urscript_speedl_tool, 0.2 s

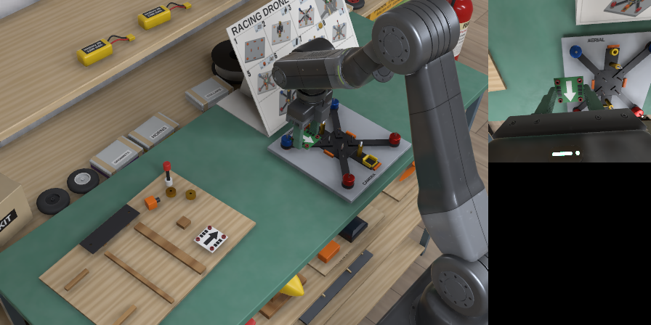R 154 1035 1066, 0 100 0, 66 0 75, 53. Base. Camera 2004, 1 73 69, 100 -1 0

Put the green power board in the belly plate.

speedl(in_tool([-0.062, 0.220, 0.003, 0.01, 0.02, 0.03]), a=5)
rq_move(156)
set_base([0.000, 0.000, 0.00])
